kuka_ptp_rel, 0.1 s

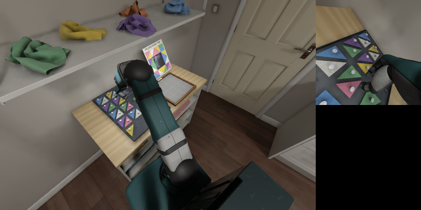R joints 3 45 86 24 -22, 680 -31 82, -18 -22 -96, 94 26 -24, 11, tips 15 28 124, 15 65 125, 7 43 74. Torso joints 641. Base. Camera 4 130 769, 54 -37 -76, -56 -83 0

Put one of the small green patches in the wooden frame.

PTP_REL {A1 -0.64, A2 0.97, A3 0.21, A4 -1.21, A5 -0.41}
GRIP(11.2)
